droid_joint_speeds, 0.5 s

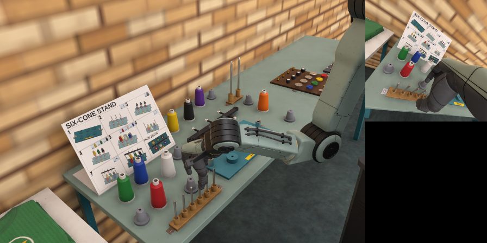R joints -91 11 107 -42 -108 68, 203 470 1002, 4 1 -100, 99 10 4, 35, tips 20 17 149, 20 90 150, 8 52 90, -14 48 80. Torso joints 774. Base. Camera -505 753 1667, 80 -29 -52, -38 -92 -7

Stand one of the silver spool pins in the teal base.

[0.33, -0.44, 0.37, 0.09, 0.34, -0.28, 0.91, -0.001, 0.031, 0.000, 0.001, -0.020, 0.000, 0.000, 0.000, 0.000, 0.000, 0.000, 0.000, 0.000, 0.000, 0.000, 0.000]
